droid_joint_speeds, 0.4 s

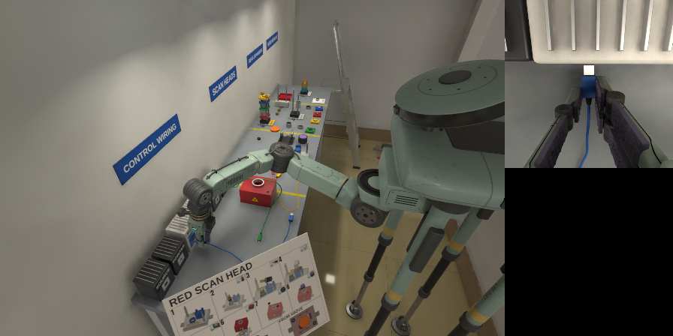R joints 21 101 -83 86 94 -95 -115, 775 214 901, 12 0 -99, 1 -100 0, 16. Torso joints 602. Base. Camera 376 703 1672, 29 -74 -61, -95 -32 -5

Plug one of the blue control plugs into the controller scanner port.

[-0.05, -0.02, -0.01, -0.15, -0.05, 0.01, -0.11, 1.00, 0.000, 0.000, 0.000, 0.000]
